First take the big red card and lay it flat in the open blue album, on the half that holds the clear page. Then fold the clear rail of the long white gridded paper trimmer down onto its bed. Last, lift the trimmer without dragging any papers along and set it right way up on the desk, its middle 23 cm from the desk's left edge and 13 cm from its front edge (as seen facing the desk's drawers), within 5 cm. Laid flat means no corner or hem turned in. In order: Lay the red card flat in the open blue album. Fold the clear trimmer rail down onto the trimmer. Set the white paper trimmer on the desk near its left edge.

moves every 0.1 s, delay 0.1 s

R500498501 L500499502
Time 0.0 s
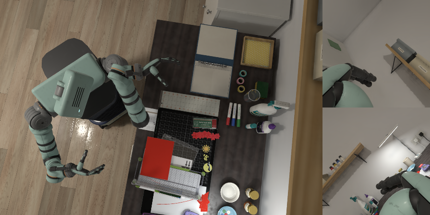C581 R422742229565486574575499434080t513490603i518589604m503590605e338812223 L508693314588499452452493413080t513510603i518411604m503411605e471754277

L500497500501500499500
L502492496503501497500
L506485489508503492500
L509477479514505487500e517513508
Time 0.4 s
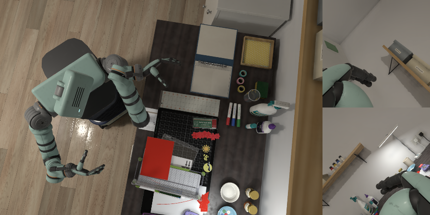C581 R422741229565486574575499434080t513490603i518589604m503590605e338811223 L509691312587498451451498413080t513510603i518411604m503411605e472754277

R500499502 L512471468520508483500e523516513
L514470455526511480500e528519517
L512472442530514477500e531522522
L510481428534518475500e534524527
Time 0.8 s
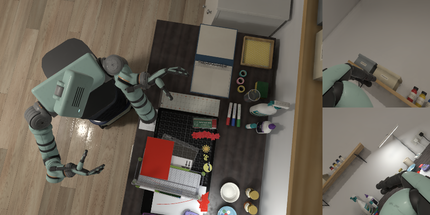C581 R422742229565486574575499434080t513490603i518589604m503590605e338811223 L514679294579494439445540426080t513510603i518411604m503410605e481758282

L506493417537522474500e534522531
L497509408540527475500e532519533
L483527400542532477500e528511532
R499498501 L465545397544535479500e522501527
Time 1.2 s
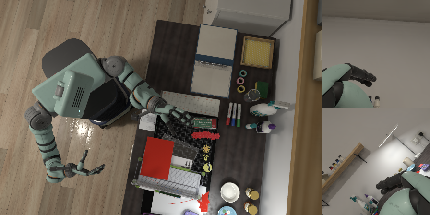C581 R422742229565486574575500434080t513490603i518589604m503590605e338812223 L513680255554511417454587482080t513510603i518411604m503410605e495766294

L448563398546537481500e515491518
L439577409547535484500e509481510
L443587428546532487500e505476505
L457589451542527491500e502476503
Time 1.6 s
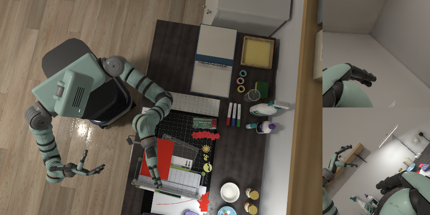C581 R422742229565486574575499434080t513490603i518589604m503590605e338812223 L490711213522560423489580559080t513510603i518411604m503410605e501762301

L474585471537522495500e501478503
L489577486533518499500e501480503
L501566496528513503500e500482502
L510553502523508505500e500484503
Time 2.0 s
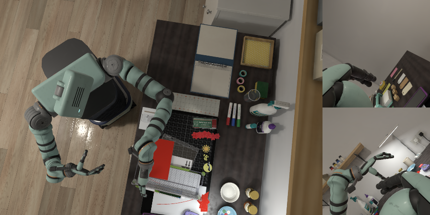C581 R422742229565485574575499434080t513490603i518589604m503590605e338812223 L480749202508591459516539591080t513510603i518411604m503410605e502752303

L514540505518505505500e499486502
L516530507514502505500e499490500
L515520507510500504500e498492499
L512513506506500503500e499496500
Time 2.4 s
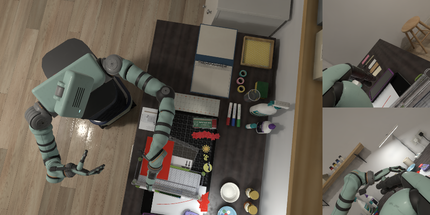C581 R422742229565486574575500434080t513490603i518589604m503590605e338812223 L486766205500599483519517597080t513510603i518411604m503410605e502746304

L507506504503500502500e499499500
Le498501496
L501499501
hold
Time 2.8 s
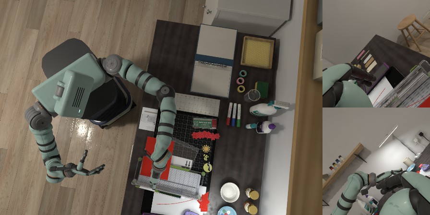C581 R422742229565486574575499434080t513490603i518589604m503590605e338812223 L489769206497599487519513597080t513510603i518411604m503410605e502744305

L499499502
hold
R501505500e486497492 L500506500e501517493
R501514499e471496482 L500516499501500500500e504538488
R501520498501500501500e470499478 L500523499e507549486
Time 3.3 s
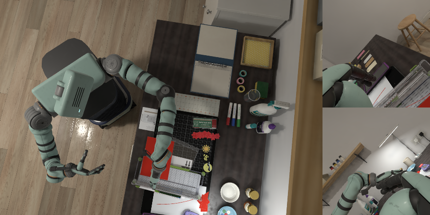C581 R422743229565486574575499434080t513490603i518589604m503590605e335811222 L489770206497599487519513597080t513510603i518411604m503410605e503746305

R500518499e476499479 L500519500e507545488
R498509503499500499500e481495483 L500507502e505533491
R497498506e485488489 L498495505499500500500e501517494
R497494505e492490496 L497491504e499506496
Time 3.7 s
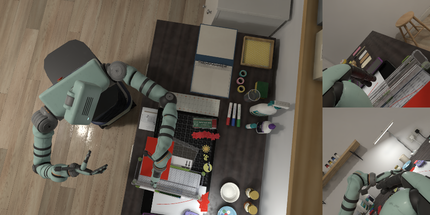C581 R422751228566486574575500434080t513490603i518589604m503590605e323809214 L489780205497599488519512597080t513510603i518411604m503410605e506765301

Re498497501
L500501501500500500500
hold
R501500501 L500502501
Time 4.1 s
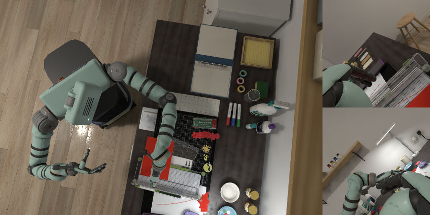C581 R421750229565486574575499434080t513490603i518589604m503590605e320806213 L488777206497599487519513597080t513510603i518411604m503410605e506766300

L500508501
L500517502
L499526502
L500532502500500499500
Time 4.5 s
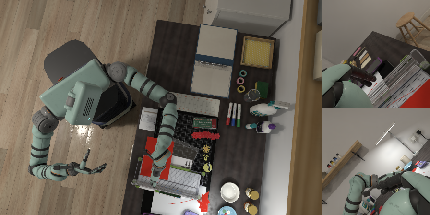C581 R421750229565486574575499434080t513490603i518589604m503590605e321806213 L488782206497599487519513597080t513510603i518411604m503410605e507768301

L500529501
L500521501
L499513502
L500509502
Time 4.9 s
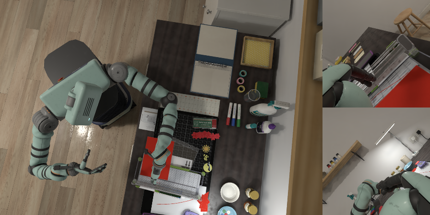C581 R422750229565486574575500434080t513490603i518589604m503590605e321806213 L489794206498599487519513597080t513510603i518411604m503410605e508775303

L500504501
hold
hold
hold
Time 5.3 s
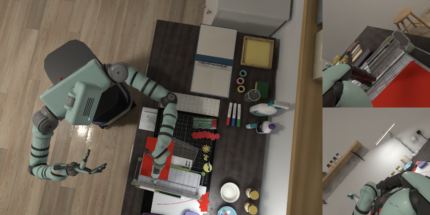C581 R422750229565486574575500434080t513490603i518589604m503590605e321806213 L489797206498599487519513597080t513510603i518411604m503410605e508777303

hold
hold
L500497502
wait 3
L499501501
L498503502500500501500
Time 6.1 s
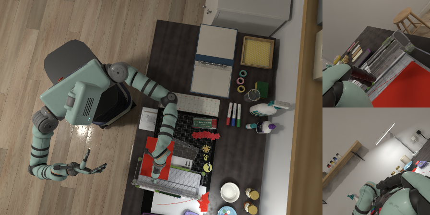C581 R422750229565486574575500434080t513490603i518589604m503590605e321806213 L489797206498599487519513597080t513510603i518411604m503410605e508777303

L499503502
L500502503
L500502505
L500501508
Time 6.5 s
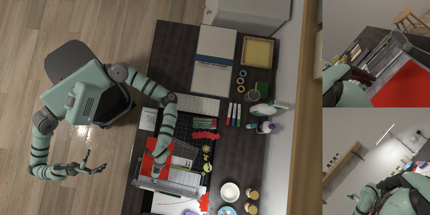C581 R422750229565486574575500434080t513490603i518589604m503590605e321806213 L488799207497599487519513597080t513510603i518411604m503410605e508778304

L501502510
L502504511
L502503512
L501502512
